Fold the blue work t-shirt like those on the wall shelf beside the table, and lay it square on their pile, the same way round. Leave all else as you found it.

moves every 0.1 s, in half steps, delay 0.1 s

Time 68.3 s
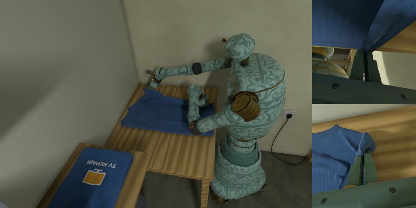C540 R455726566442578524526489596005e553698577 L568751529554582517510474596004e532721449

R508498526 L508498528 B500515500
R508498528 L510498526 B500515500
R508500526 L508500524 B500514500
R508500522 L506500522e514502520 B500512500
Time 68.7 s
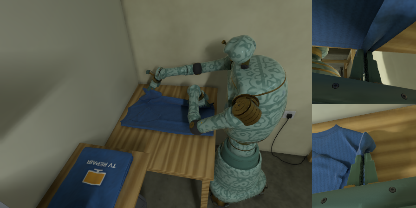C540 R455726565443578524526489596005e554697575 L568751528554582517510474596004e532720449

R508500518 L506498518 B500510501
R506498514 L508498516 B500508500
R504498510 L504500512 B500506500
R502498508
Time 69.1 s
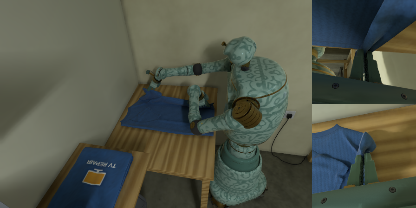C540 R454726565443578524526489596005e554698573 L568751528554582517510474596004e534719448

L502498502 B500501500
hold
hold
hold
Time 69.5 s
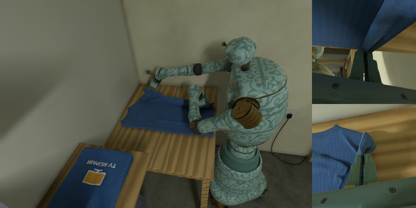C540 R454726565443578524526489596005e554698573 L568751528554582517510474596004e534719448

hold
R498500486500498500500 L500500496
R494502470500494500500 L500502490500500502500
R493504460502494500500 L498502486500500504500
R491506460502494500500 L498502486
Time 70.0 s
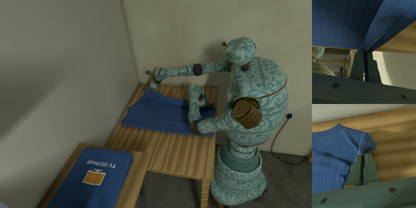C540 R454726562442578523524489596005e554698572 L567751527554583517510474596004e533720447

R491508460502492498500 L498502488500502504500
R491508460502492498500 L498502488
R493510458500492500500 L498502488500500504500
R493512458500492500500 L500504486500500504500
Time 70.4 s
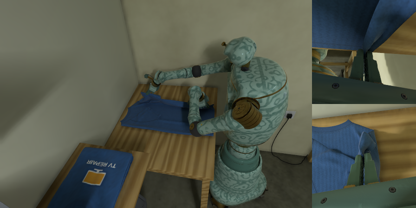C540 R452728554442578521519488597005e551698567 L567752525551584517512474596004e532720445

R493516460502490500500 L500504488
R491516460502490500500 L498504488498502504500
R491518462502492500500 L498504488
R493518464500492498500 L498504490500500504500
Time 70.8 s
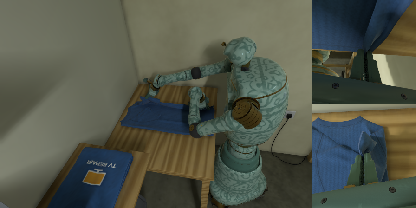C540 R450732545441578518512487598005e549699563 L566753522549586516513475596004e531720443

R493520464500490498500 L498506490500500504500
R493522466500490498500 L500506490498502504500
R495524468498492498500 L500506492498502504500
R495526468498492498500 L498506492498502504500
